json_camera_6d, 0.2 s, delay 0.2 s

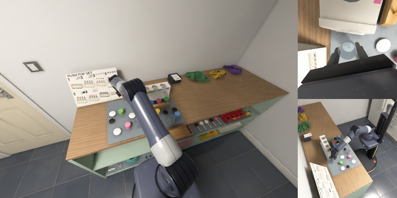R -201 -9 912, 19 55 81, 66 54 -52, 51. Base. Head -17 46. Camera 743, 0 -70 -72
{"arm": {"position": [-0.201, -0.009, 0.912], "rotation": [0.727, -0.635, 0.263, 0.661, 0.542, -0.519], "gripper": 0.051}, "base": [0.000, 0.000, 0.000], "head": [-0.289, 0.797]}

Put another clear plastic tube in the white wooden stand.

{"arm": {"position": [-0.191, -0.074, 0.849], "rotation": [0.574, -0.735, 0.359, 0.806, 0.430, -0.408], "gripper": 0.047}, "base": [0.000, 0.000, 0.000], "head": [-0.288, 0.797]}
